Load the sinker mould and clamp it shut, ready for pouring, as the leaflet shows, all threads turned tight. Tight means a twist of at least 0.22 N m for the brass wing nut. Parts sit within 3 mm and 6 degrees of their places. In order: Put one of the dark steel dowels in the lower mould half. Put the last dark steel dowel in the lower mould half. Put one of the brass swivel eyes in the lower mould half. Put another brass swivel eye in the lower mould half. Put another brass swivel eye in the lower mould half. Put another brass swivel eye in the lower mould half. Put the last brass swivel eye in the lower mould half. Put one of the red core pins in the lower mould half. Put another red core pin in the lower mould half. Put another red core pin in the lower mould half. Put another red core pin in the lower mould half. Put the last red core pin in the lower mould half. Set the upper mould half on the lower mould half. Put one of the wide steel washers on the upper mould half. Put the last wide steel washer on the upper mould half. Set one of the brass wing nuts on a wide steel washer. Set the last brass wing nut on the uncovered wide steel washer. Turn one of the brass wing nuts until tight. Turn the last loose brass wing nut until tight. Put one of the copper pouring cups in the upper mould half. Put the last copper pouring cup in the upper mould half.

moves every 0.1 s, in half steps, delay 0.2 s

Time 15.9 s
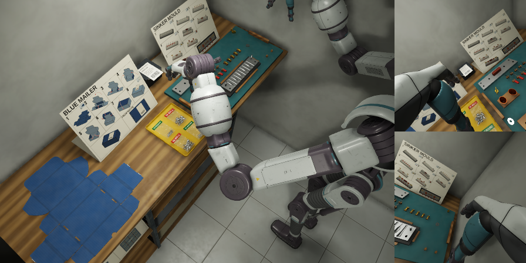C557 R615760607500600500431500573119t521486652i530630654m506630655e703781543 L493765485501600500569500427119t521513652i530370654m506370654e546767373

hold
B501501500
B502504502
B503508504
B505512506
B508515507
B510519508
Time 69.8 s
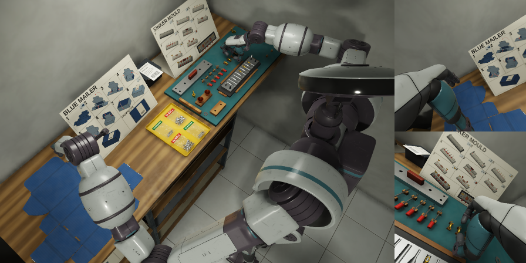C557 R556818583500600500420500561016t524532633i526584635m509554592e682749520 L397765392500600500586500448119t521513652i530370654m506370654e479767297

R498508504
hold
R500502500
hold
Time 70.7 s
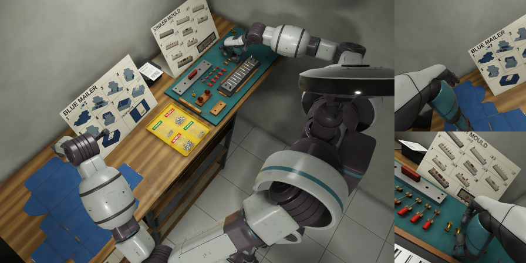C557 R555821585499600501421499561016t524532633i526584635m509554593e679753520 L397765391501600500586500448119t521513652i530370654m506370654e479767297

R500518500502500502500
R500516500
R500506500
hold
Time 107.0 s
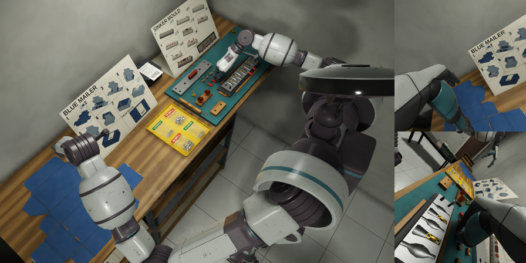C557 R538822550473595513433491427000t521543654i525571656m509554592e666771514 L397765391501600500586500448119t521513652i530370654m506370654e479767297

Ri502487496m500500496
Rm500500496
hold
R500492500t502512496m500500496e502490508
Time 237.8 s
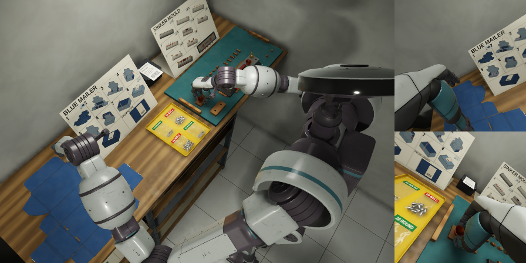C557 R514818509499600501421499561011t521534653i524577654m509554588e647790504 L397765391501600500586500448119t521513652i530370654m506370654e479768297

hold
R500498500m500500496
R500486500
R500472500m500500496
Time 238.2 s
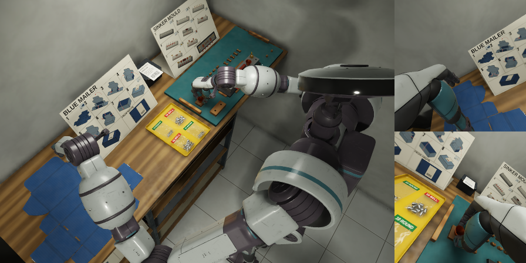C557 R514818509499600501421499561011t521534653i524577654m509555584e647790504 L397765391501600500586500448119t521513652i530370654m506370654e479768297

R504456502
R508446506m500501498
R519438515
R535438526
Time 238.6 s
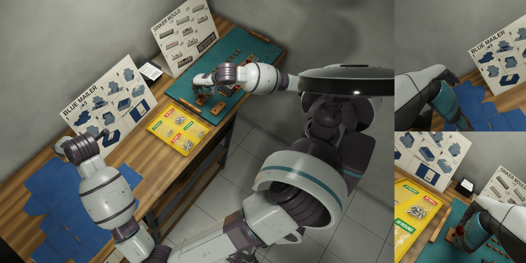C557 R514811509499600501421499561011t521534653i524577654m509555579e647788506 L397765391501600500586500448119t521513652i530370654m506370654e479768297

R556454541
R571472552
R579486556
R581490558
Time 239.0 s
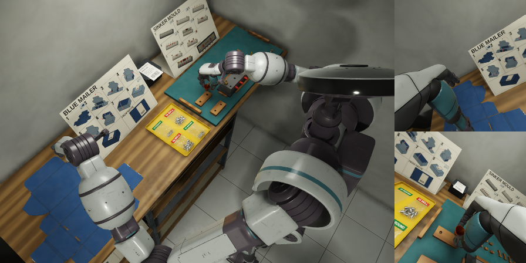C557 R523800516499600501421498561011t521534653i524577654m509556579e652781511 L397765391501600500586500448119t521513652i530370654m506370654e479768297

R581492558
R581492558
R579494558
R575498556
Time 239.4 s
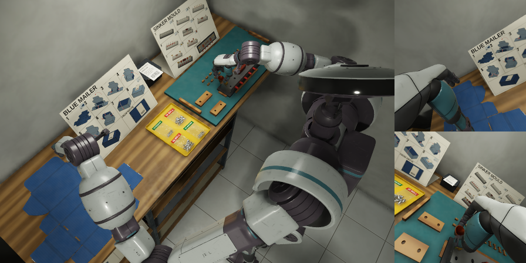C557 R540798529499600501421498561011t521534653i524577654m509556579e673768514 L397765391501600500586500448119t521513652i530370654m506370654e479768297

R565510550
R554524541
R535534526
R515534511
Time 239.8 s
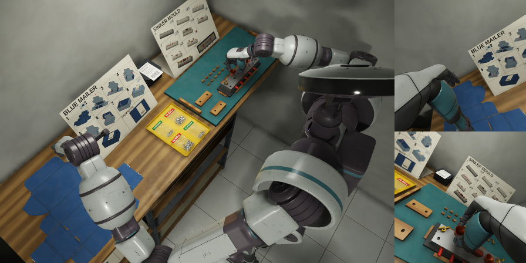C557 R556799540499600501421499561011t521534653i524577654m509556579e690757511 L397765391501600500586500448119t521513652i530370654m506370654e479768297

R504524502
R500514500
hold
Rt503511498
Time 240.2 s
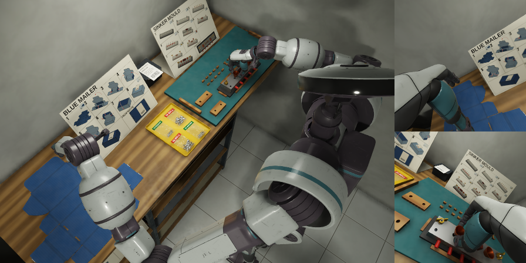C557 R559805542499600501421499561011t521534653i524577654m509556579e694759507 L397765391501600500586500448119t521513652i530370654m506370654e479768297

hold
hold
hold
hold
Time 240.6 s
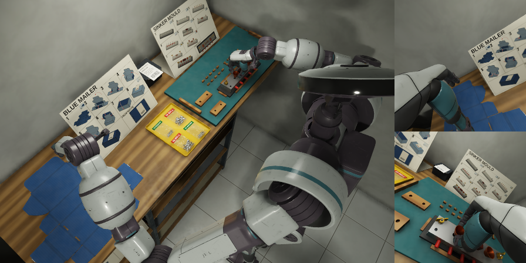C557 R559805542499600501421499561011t522534653i524577654m509556579e694759506 L397765391501600500586500448119t521513652i530370654m506370654e479768297

R500502500
R500506498
R500510498
R500512500
R500512500t500511497
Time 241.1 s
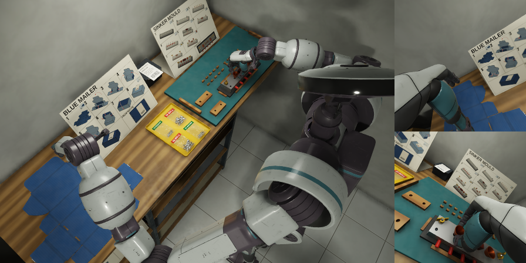C557 R559806542499600501421499561011t522534653i524577654m509556579e694759506 L397765391501600500586500448119t521513652i530370654m506370654e479768297

R500512500
R500510500
R500508500
R500506500
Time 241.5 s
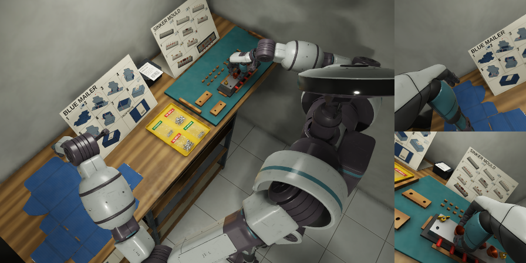C557 R559809542499600501421499561011t521535653i524577654m509556579e694760506 L397765391501600500586500448119t521513652i530370654m506370654e479768297

hold
hold
R500500500502500500500i501491498
R500500500502500502500t501504499i501496499
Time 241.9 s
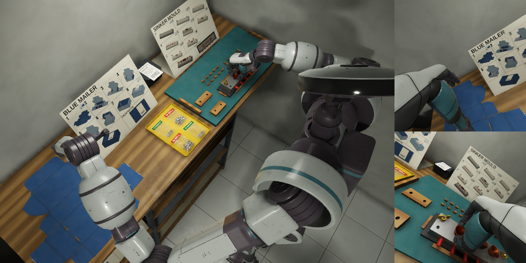C557 R559810542499600501421499561011t521535653i524577654m509556579e694761505 L397765391501600500586500448119t521513652i530370654m506370654e479768297

Rt500499500i500499500
Ri500500499
Rt500499500
Ri500501500
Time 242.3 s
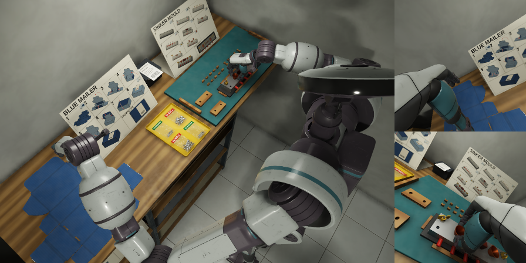C557 R559810542498600502421498561013t521533653i523578655m509556579e694761505 L397765391501600500586500448119t521513652i530370654m506370654e479768297

Rt500498500i500502500
R500496500t500494500i499507500m500500502
R500478500t500491500i498511500m500499507
R500460500498500498500t500489500i498513500m500498509
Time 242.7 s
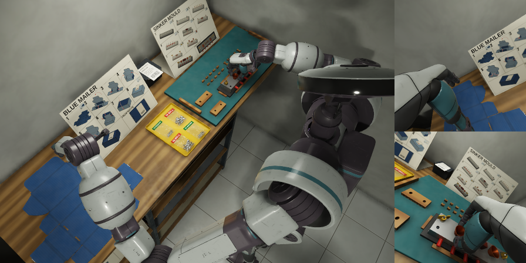C557 R559810542498600502421498561016t521532653i523580654m509556579e694761505 L397765391501600500586500448119t521513652i530370654m506370654e479768297

R500450498t501489500i499512500m500499509
R506446498m500500507
R518438497t500497500i500504500
R534432494
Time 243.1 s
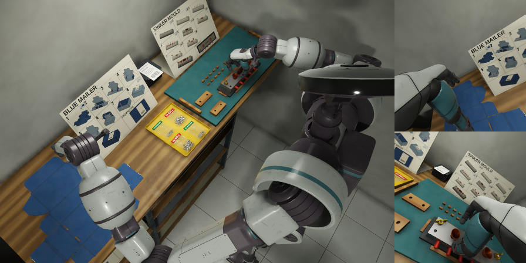C557 R559801542499600501421499561035t521519653i521596654m509554589e694758507 L397765391501600500586500448119t521513652i530370654m506370654e479768297

R555440491m500500501
R573456488
R581468486
R579476488
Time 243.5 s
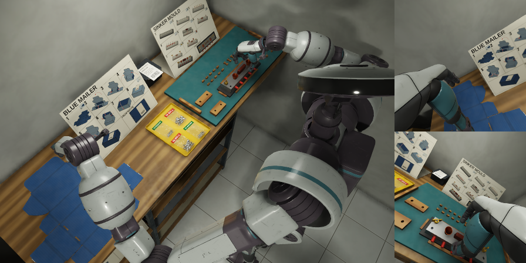C557 R568788540499600501421498561038t521517653i521598654m509554592e699756504 L397765391501600500586500448119t521513652i530370654m506370654e479768297

R565490489
R548500493
R526504497
hold
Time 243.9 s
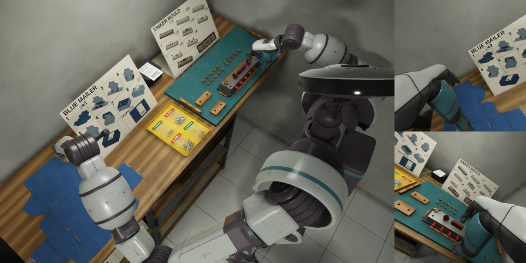C557 R583784538498600501421498561038t521517653i521598654m509554592e709761489 L397765391501600500586500448119t521513652i530370654m506370654e479768297

hold
hold
hold
hold
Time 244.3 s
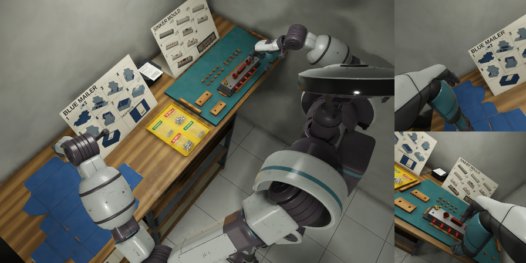C557 R585784538499600501421499561038t521517653i521598654m509554593e711762486 L397765391501600500586500448119t521513652i530370654m506370654e479768297

hold
hold
hold
hold
hold
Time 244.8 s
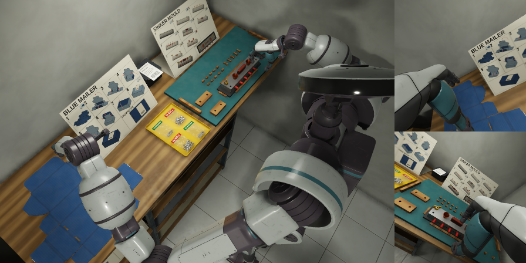C557 R586784537499600501421499561038t521517653i521598654m509554593e711762486 L397765391501600500586500448119t521513652i530370654m506370654e479768297

hold
hold
hold
hold
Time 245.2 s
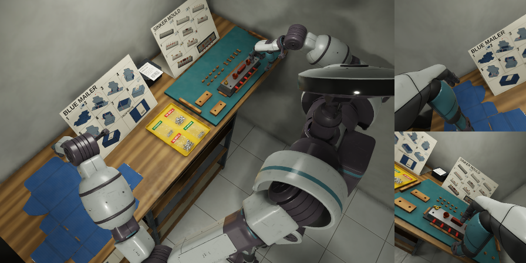C557 R585784538499600501421499561038t521517653i521598654m509554592e711762486 L397765391501600500586500448119t521513652i530370654m506370654e479768297

done
